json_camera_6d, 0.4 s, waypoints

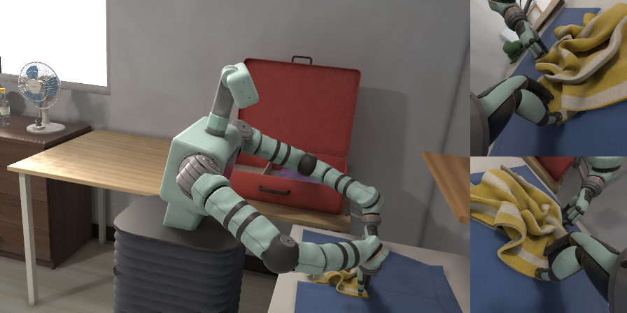R 381 397 1300, -8 95 31, 44 -24 87, 26, tips 13 20 104, 18 58 105, 3 59 105. L 444 346 1462, -8 95 31, 0 -31 95, 27, tips 12 -19 104, 17 -58 106, 3 -59 105. Base. Camera 748, 8 -95 -31
{"right": {"position": [0.381, 0.397, 1.300], "rotation": [-0.896, -0.203, 0.396, 0.438, -0.242, 0.866], "gripper": 0.026, "thumb": [0.013, 0.020, 0.104], "index": [0.018, 0.058, 0.105], "middle": [0.003, 0.059, 0.105]}, "left": {"position": [0.444, 0.346, 1.462], "rotation": [-0.997, -0.076, -0.029, -0.004, -0.314, 0.950], "gripper": 0.027, "thumb": [0.012, -0.019, 0.104], "index": [0.017, -0.058, 0.106], "middle": [0.003, -0.059, 0.105]}, "base": [0.000, 0.000, 0.000]}

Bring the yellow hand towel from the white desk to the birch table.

{"right": {"position": [0.380, 0.399, 1.301], "rotation": [-0.891, -0.210, 0.402, 0.446, -0.243, 0.861], "gripper": 0.027, "thumb": [0.013, 0.019, 0.104], "index": [0.018, 0.058, 0.105], "middle": [0.003, 0.059, 0.105]}, "left": {"position": [0.444, 0.348, 1.464], "rotation": [-0.997, -0.071, -0.038, -0.013, -0.314, 0.949], "gripper": 0.027, "thumb": [0.012, -0.018, 0.105], "index": [0.017, -0.058, 0.106], "middle": [0.003, -0.059, 0.105]}, "base": [0.000, 0.000, -0.001]}
